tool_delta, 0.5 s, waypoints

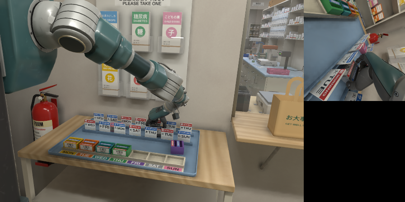R 35 477 1119, 1 92 39, -100 0 3, 41, tips 15 8 124, 15 86 125, 6 44 70, -10 40 62, -21 39 56. Base. Camera 527, 1 28 96, 100 -3 0

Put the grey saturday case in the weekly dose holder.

R478500437500500500485t501519499i501482499m500500494r500501495l500501497 B500500500
